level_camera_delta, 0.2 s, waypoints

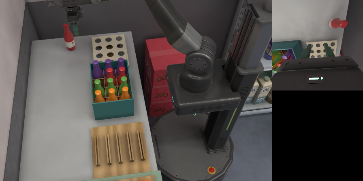R -297 1021 1158, 0 100 -1, -14 1 99, 46. Base. Camera 1238, 0 79 61, 100 0 0

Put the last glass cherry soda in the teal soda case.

R468503542500500500500 B500500500
